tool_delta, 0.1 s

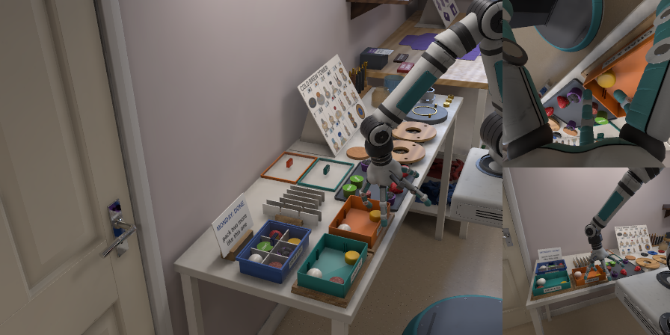R 360 902 1453, 23 97 12, -78 11 61, 120, tips 0 -119 127, 112 -37 129, 35 49 147, -12 22 156, -112 -36 129. Base. Camera 988, -3 47 88, 100 6 0

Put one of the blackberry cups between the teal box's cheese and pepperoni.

R457503490504507498499t500500500i500500500m500500500r500500500l500500500 B500500500
